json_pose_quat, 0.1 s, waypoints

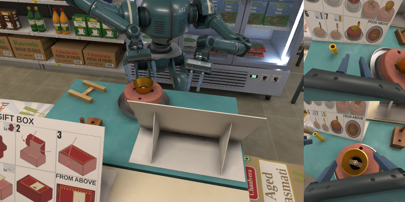R 448 -221 160, 68 5 -74, 11 -99 3, 110. L 559 -17 144, 58 -40 -71, -56 -83 0, 30. Base. Camera 1326 -375 722, -77 17 -62, 22 98 0
{"right": {"position": [0.448, -0.221, 0.160], "rotation": [0.008, -0.930, -0.055, -0.363], "gripper": 0.110}, "left": {"position": [0.559, -0.017, 0.144], "rotation": [0.112, 0.884, -0.273, 0.363], "gripper": 0.030}, "base": [0.000, 0.000, 0.000]}

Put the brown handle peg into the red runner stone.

{"right": {"position": [0.474, -0.286, 0.183], "rotation": [-0.008, -0.932, -0.017, -0.362], "gripper": 0.070}}
